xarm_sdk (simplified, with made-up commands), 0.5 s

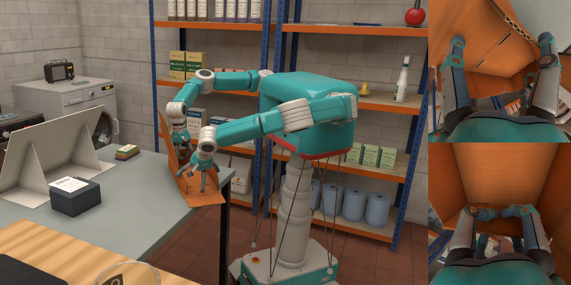R 532 -110 839, -13 1 -99, 65 -76 -9, 12, tips 0 -11 117, 13 0 116, 0 14 119, -13 0 118. L 549 108 860, -4 -58 -82, 100 -7 0, 126, tips 0 78 120, 73 0 123, 0 -78 120, -71 0 124. Base. Camera 976 1266 1424, -37 -87 -34, -92 39 2
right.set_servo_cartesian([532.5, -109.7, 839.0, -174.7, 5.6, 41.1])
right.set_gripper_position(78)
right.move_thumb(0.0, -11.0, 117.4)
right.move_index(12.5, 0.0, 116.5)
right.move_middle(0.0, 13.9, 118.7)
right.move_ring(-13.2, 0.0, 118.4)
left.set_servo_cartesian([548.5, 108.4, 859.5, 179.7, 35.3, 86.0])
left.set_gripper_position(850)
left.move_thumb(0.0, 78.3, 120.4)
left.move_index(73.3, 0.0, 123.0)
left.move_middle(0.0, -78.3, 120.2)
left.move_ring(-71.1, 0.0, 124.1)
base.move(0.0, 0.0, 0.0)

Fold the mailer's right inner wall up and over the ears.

right.set_servo_cartesian([532.1, -115.6, 841.7, -174.3, 5.7, 41.0])
right.set_gripper_position(0)
right.move_thumb(0.0, 6.0, 105.3)
right.move_index(-10.5, 0.0, 100.0)
right.move_middle(0.0, -16.0, 94.6)
right.move_ring(15.6, 0.0, 95.3)
left.set_servo_cartesian([547.8, 107.0, 858.1, 179.9, 35.2, 85.8])
left.move_thumb(0.0, 73.0, 122.7)
left.move_index(72.4, 0.0, 123.0)
left.move_middle(0.0, -73.5, 122.6)
left.move_ring(-70.2, 0.0, 124.1)
